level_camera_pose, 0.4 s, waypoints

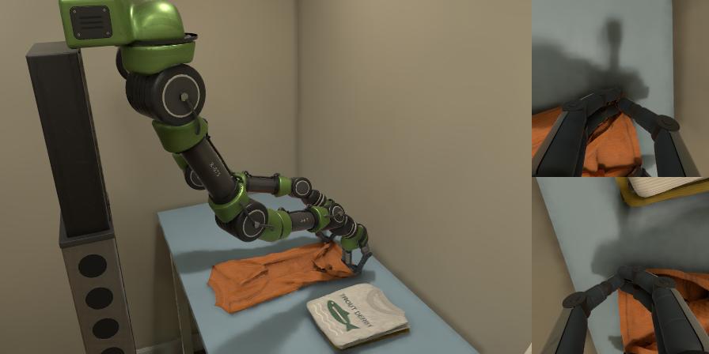R 270 865 1258, 17 98 7, -92 19 -35, 0, tips 0 -3 142, 12 5 145, -12 5 145. L 201 865 1441, 19 98 3, 98 -19 1, 0, tips 0 5 142, 12 -8 146, -12 -8 146. Base. Camera 1693, -1 39 92, 100 3 0
R567716564517598507408519465000t500500500i500500500m500500500 L550716610519598503598481501000t500500500i500500500m500500500 B500500500

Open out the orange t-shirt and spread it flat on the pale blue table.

R569717565520598508409522466014t500486504i500511502m500511502 L552717611522597504598478501016t500512503i500492501m500490501
